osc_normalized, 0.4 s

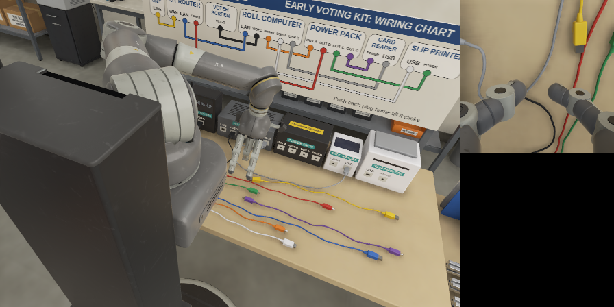R 519 -40 84, 1 8 -100, -99 -12 -2, 23, tips 0 -24 176, 30 125 157, 0 22 178, -30 125 157. Base. Camera -259 -245 775, 71 25 -66, 38 -92 6

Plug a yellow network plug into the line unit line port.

[-0.202, -0.252, -0.065, -0.039, -0.020, 0.551, 0.70, 0.000, 0.000, 0.000, 0.000, 0.000, 0.000, 0.000, 0.000, 0.000, 0.000, 0.000, 0.000, 0.000, 0.000, 0.000]
